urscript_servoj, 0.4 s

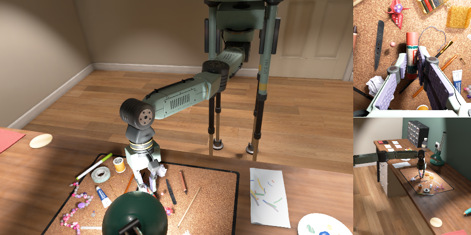R joints 3 96 83 26 -80 -91 104, 949 -194 47, 16 2 -99, 72 -68 11, 19. Torso joints 541. Camera 1369 67 636, -77 -27 -58, -27 96 -8
servoj([0.0526, 1.6708, 1.4442, 0.4624, -1.4046, -1.5835, 1.8136])
rq_move(214)
set_torso([0.541])

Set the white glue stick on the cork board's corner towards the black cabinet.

servoj([-0.0052, 1.6996, 1.4181, 0.5618, -1.4088, -1.6337, 1.7751])
rq_move(226)
